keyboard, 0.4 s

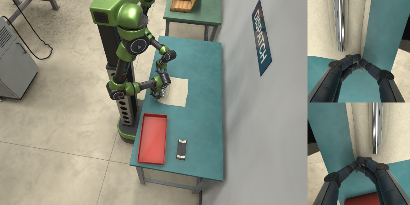R 28 1301 854, 8 100 -1, 98 -8 -19, 0, tips 0 -9 146, 12 4 147, -12 4 147. L 72 1301 1083, 7 100 -2, -98 7 19, 0, tips 0 9 146, 12 -4 147, -12 -4 147. Base. Camera 2192, 0 85 52, 100 0 0

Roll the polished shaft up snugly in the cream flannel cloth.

R> d30 r8 s8 k1 l4 L> d31 r8 s4 k1 l4
